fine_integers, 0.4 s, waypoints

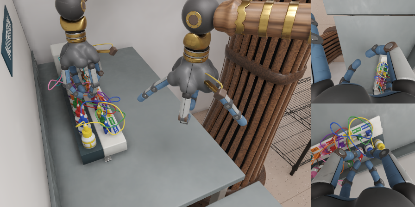R 724 -77 1068, 5 12 -99, 95 30 9, 29, tips 0 -24 179, 24 0 179, 0 24 179, -24 0 179. L 516 236 1109, 0 0 -100, 77 63 0, 25, tips 0 23 162, 146 0 157, 1 -22 162, -146 0 157. Base. Camera 861 629 1562, -40 -67 -63, -86 51 1
72391,-7733,106836,-18316,-25150,-1971,2881,0,-2448,17876,2441,23,17861,-28,2393,17872,-2425,-5,17915,51598,23566,110907,13418,28397,24,2540,0,2276,16232,14615,-5,15746,58,-2224,16242,-14632,31,15690,0,0,0

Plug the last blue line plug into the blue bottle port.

66059,-13087,108002,-24707,-18067,-4338,2851,0,-2389,17847,2466,24,17866,-27,2404,17835,-2405,-4,17916,51560,23452,110939,13418,28398,39,2548,0,2278,16236,14562,-5,15782,68,-2276,16216,-14695,30,15629,1,-3,4
